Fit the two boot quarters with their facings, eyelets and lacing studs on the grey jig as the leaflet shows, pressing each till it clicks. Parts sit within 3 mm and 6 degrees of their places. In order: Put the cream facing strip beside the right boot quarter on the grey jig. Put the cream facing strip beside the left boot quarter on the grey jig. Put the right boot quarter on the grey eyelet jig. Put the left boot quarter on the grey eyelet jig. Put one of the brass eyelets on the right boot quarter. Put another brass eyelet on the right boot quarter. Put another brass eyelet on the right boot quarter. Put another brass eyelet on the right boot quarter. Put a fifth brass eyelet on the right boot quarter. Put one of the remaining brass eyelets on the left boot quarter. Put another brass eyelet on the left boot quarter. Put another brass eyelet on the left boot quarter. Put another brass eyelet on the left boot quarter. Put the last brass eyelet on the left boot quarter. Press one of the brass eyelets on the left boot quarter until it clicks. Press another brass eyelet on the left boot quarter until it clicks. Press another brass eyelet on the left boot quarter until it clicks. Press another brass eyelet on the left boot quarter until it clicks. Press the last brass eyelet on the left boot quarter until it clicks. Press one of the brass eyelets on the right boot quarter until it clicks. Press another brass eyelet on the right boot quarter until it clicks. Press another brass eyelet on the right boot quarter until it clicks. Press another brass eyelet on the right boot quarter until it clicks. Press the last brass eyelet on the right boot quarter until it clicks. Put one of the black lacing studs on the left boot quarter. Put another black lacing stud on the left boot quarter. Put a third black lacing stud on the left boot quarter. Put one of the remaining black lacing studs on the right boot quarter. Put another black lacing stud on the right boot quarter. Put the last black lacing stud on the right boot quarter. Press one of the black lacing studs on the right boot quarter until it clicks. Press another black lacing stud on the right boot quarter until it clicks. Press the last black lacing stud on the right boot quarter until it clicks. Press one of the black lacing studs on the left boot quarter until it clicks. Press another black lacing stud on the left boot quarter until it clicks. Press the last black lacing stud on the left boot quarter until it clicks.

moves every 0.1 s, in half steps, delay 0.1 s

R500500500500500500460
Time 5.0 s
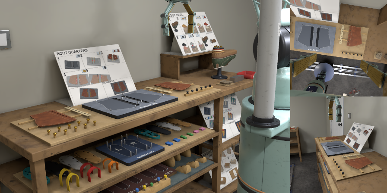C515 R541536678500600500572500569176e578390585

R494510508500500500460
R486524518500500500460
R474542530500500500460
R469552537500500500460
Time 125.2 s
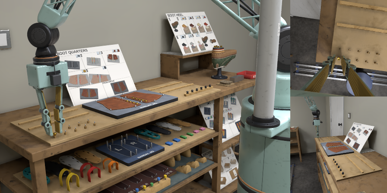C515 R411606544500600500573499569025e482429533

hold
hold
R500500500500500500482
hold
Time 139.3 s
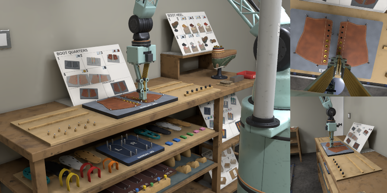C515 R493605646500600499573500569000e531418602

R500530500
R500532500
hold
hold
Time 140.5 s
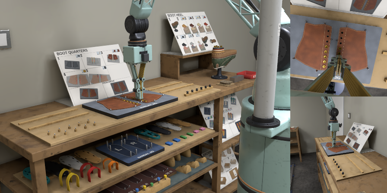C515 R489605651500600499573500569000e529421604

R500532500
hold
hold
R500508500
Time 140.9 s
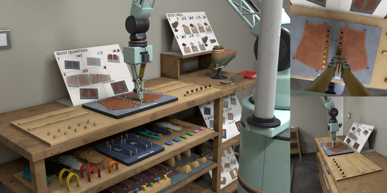C515 R489605651500600500573500569000e529421604

R497490501
R485488515
R475496528
R479510523
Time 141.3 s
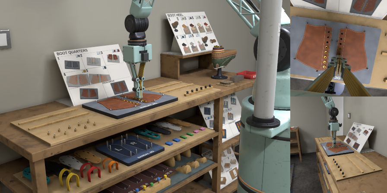C515 R488604652500600500573500569000e529420603

R492514508
R500520500
R500530500
R500532500
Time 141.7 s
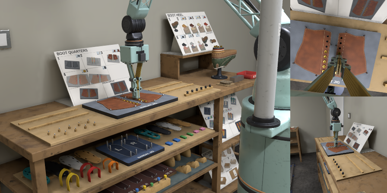C515 R485605655500600500573500569000e528423605

R500532500
hold
hold
R500508500
R497490503
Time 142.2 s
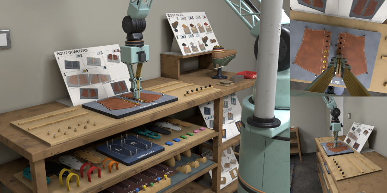C515 R485605655500600500573500569000e528423605

R485488515
R475496528
R480510522
R492514508
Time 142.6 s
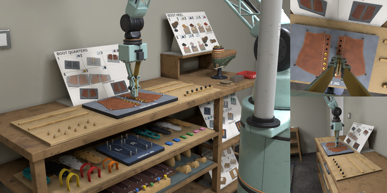C515 R482604658500600500573500569000e527424606

R500520500
R500530500
R500532500
hold
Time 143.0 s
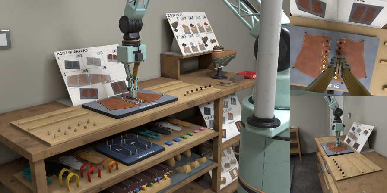C515 R481605659500600500573500569000e526425607

hold
R499510502
R500492500
R500488500
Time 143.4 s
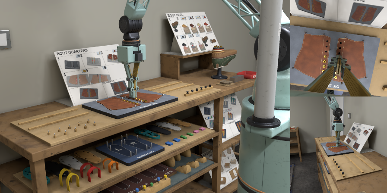C515 R481605659500600500573500569000e526425607

hold
hold
hold
R500482500500500500525
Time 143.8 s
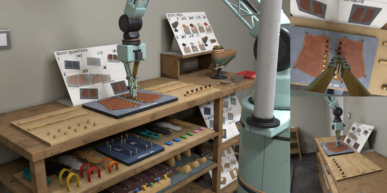C515 R481604659500600500573500569000e527424606

R504466502
R531458509
R562466518
R585478524
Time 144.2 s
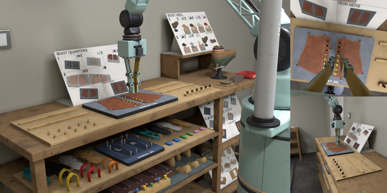C515 R483598660500600500573500569021e530420604

R598484525
R603492530
R605496530
R605500529
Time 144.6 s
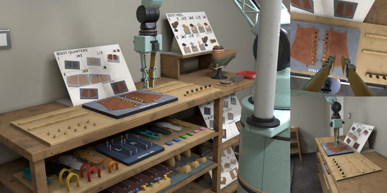C515 R504594666499600500573501569025e544414607

R605502529
R605504529
R603508530
R603514530
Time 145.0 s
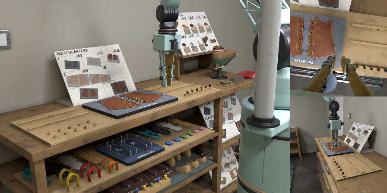C515 R527594672498600500573501569025e558412612

R601518529
R591526527
R574532521
R543540512
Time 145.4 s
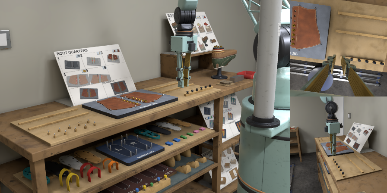C515 R548598678498600499573502569025e570414619

R515544505
R502534501
R500518500
R499508497
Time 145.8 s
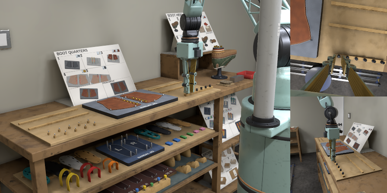C515 R554606680499600499573501569025e572419625

R498504499
R500500500
hold
R500500500500500500482
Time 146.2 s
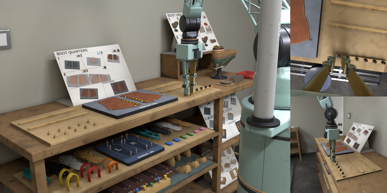C515 R554607680500600500573500569025e571419625

hold
hold
hold
hold
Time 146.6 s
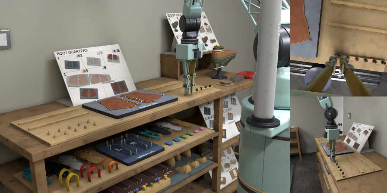C515 R554607680500600500573500569011e571419625

hold
hold
R500500500500500500504
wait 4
R500478500
R496458498
R472448490
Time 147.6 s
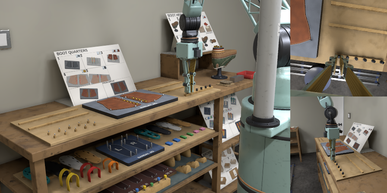C515 R554604680500600500573500569011e571418624

R444454482
R418464473
R401474468
R393484466
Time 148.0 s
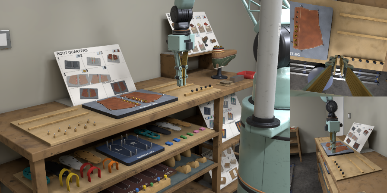C515 R541595675501600501573499568011e566412616

R395490465
R393494464
R393496464
R393498466
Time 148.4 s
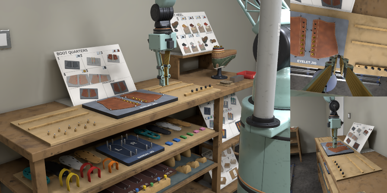C515 R517593667502600501573498569011e552412609

R393500466
R393504464
R393506464
R394510467
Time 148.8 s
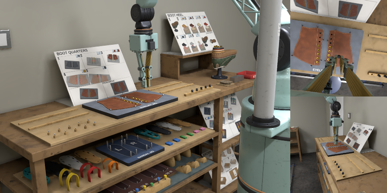C515 R494592660502600500573498569011e539414603

R396514468
R404518469
R420524474
R448532484
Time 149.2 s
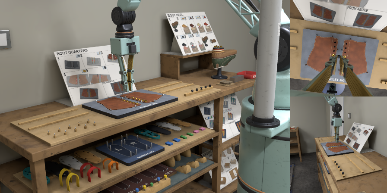C515 R473596652502600500573498569011e525419599

R476536494
R494530499
R499520502
hold
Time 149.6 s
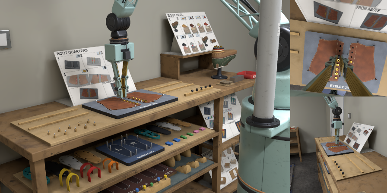C515 R468602651500600500573500569011e519424600

hold
hold
R500506500
R500512500
R500512500
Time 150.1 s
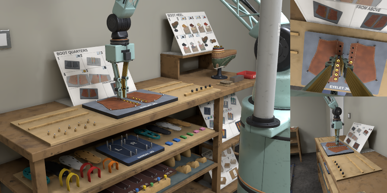C515 R468603651500600500573500569011e519425600

R502508501
hold
hold
hold
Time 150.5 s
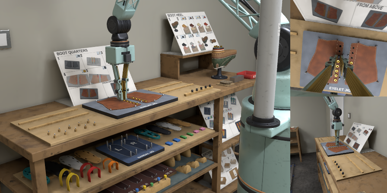C515 R468605651500600500573500569011e519426601

R500500500500500500510
R500500500500500500509
hold
hold
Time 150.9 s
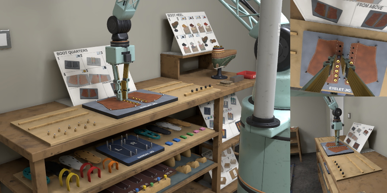C515 R468605651500600500573500569020e519426601

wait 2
R498484499500500500505
R504466502
R528456510
R557462525
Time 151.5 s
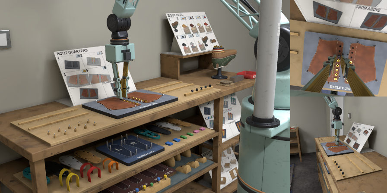C515 R468601651500600500573500569024e520424600

R581472535
R592482540
R597488542
R600490541
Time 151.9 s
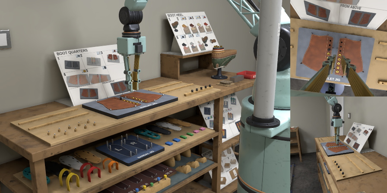C515 R484595658499600500573501569025e532418602

R599494543
R599496543
R599500543
R600502541
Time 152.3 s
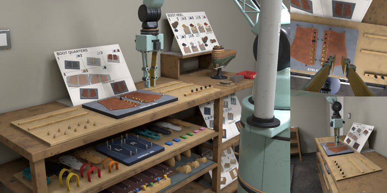C515 R505593667498600500573501569025e545415608

R599504543
R599504543
R599506543
R597510542
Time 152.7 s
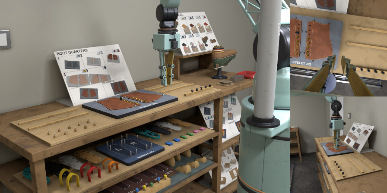C515 R527594677498600499573502569025e558414614

R597516542
R595520542
R584526537
R568532530
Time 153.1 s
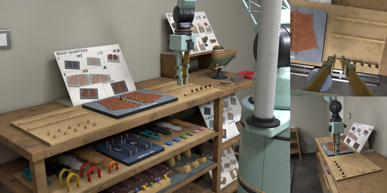C515 R548597686498600499573502569025e571416622

R540538518
R516542507
R502532501
R498518499
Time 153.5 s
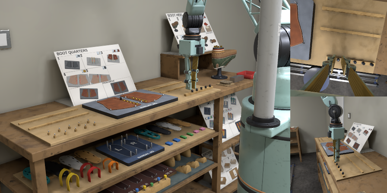C515 R558605690499600499573502569025e576421629

R498508499
hold
hold
R500500500500500500482
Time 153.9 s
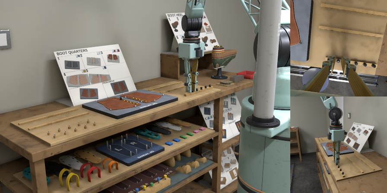C515 R558607690500600500573500569025e574423630

hold
hold
hold
hold
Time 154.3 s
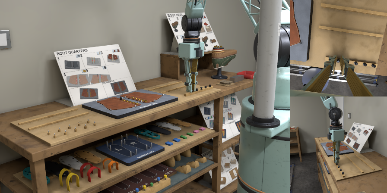C515 R558607690500600500573500569012e574423630

hold
hold
R500500500500500500504
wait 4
R500478500
R494458499
R472446490
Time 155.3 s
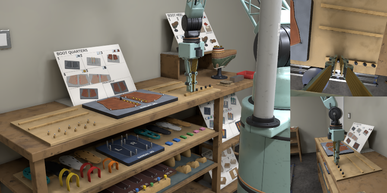C515 R558606690500600500573500569011e575422629

R444454482
R420464474
R404474471
R394482467
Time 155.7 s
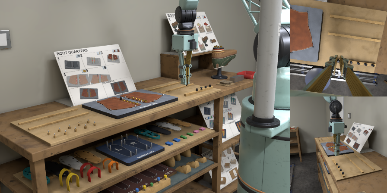C515 R547595687500600500573500569011e569415621

R394486467
R394492467
R394494467
R394498467
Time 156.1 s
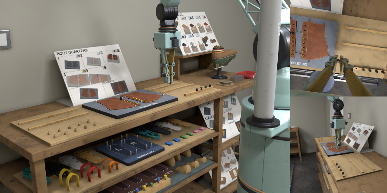C515 R524592679501600500573499569011e556415614

R395500465
R393502466
R394502467
R394504467
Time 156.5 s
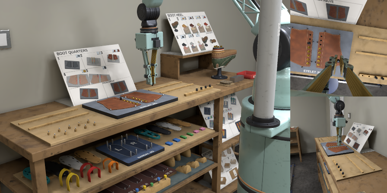C515 R501592672501600500573499569011e542417609

R394506467
R394512467
R398516469
R406520470
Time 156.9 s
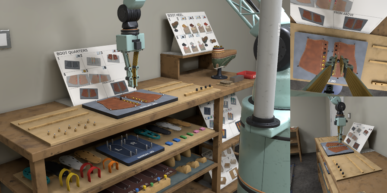C515 R478593664502600500573499569011e529421604

R421526476
R450534485
R478538495
R494530499
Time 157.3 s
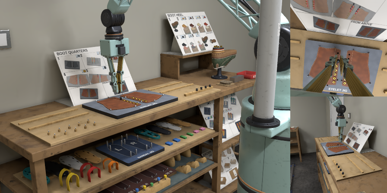C515 R461598659502600500573499569011e517428602

R500518500
R502508501
hold
hold
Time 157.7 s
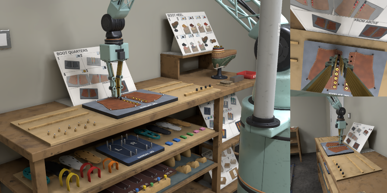C515 R460603659500600500573500569011e516430604

hold
R500506500
R500510500
R500512500
R501508498
